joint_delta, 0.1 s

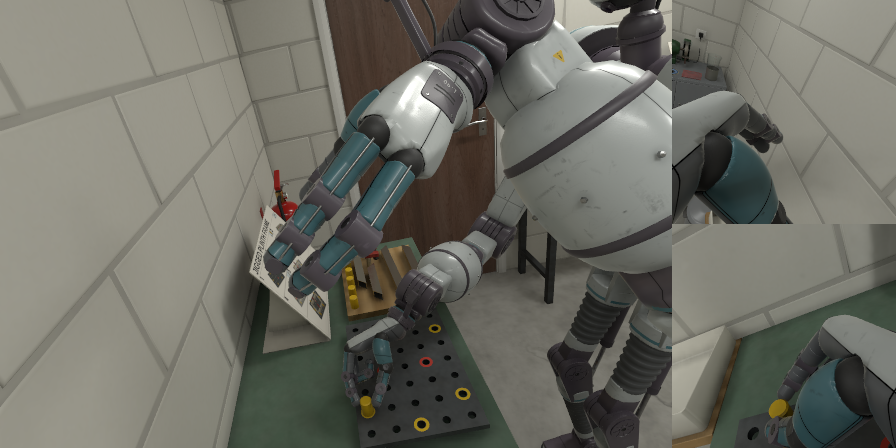R joints 36 5 -46 92 2 -48 91, 708 235 917, 22 78 -59, 96 -29 -4, 10, tips 23 37 154, 24 79 155, 8 56 79. L joints 66 51 -14 114 16 -107 104, 708 501 1461, 81 -5 -59, -9 -99 -5, 119, tips 21 14 152, 30 -130 154, 6 -130 154. Torso joints 556. Base. Camera 676 799 1596, 3 -90 -44, -98 7 -19

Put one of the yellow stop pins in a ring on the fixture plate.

R500500500500500500500506t500495499i499506500m500499503 Lt500500500i500500500m500500500 B500500500
